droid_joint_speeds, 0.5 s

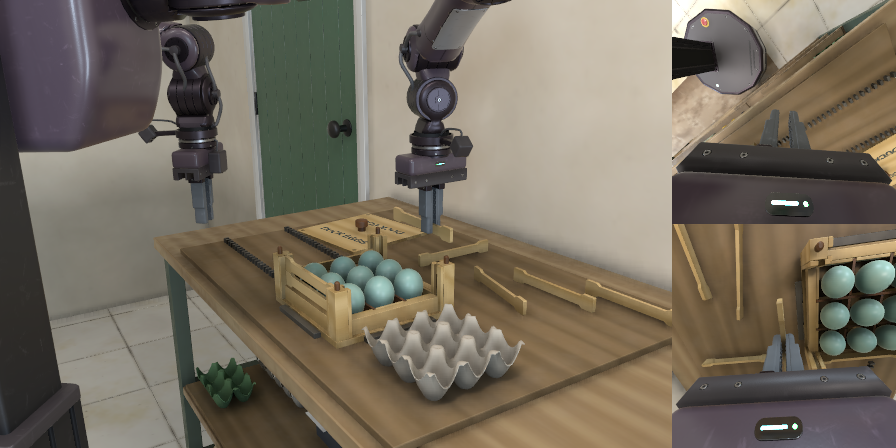R joints 98 78 -118 98 -69 -1 71, 405 -434 123, 1 0 -100, -62 79 -1, 5. L joints 96 2 -112 93 -69 4 89, 395 -41 137, 0 0 -100, 100 -4 0, 13. Torso joints 848. Base. Camera -599 -469 416, 94 18 -28, 18 -98 -3

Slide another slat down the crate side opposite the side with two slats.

[0.02, 0.37, 0.07, 0.49, -0.15, -0.19, 0.07, 1.00, 0.00, 0.00, 0.00, -0.01, 0.00, 0.01, -0.01, 0.88, 0.000, 0.000, 0.000, 0.000]
